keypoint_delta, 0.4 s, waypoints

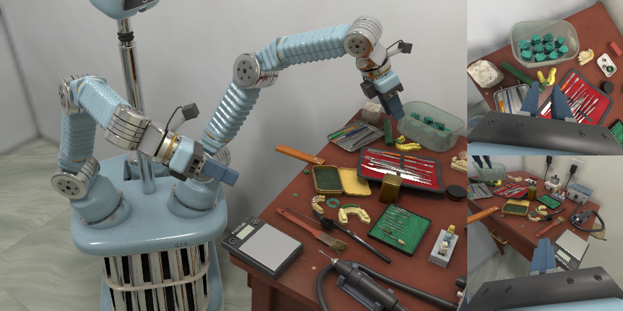R -9 544 681, 88 46 -11, 7 -34 -94, 0. L 397 548 946, 50 87 1, 21 -11 -97, 25. Camera 1506, 0 58 81, 100 1 0

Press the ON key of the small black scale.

R529512477502496498502496498 L524505487502499498506497498
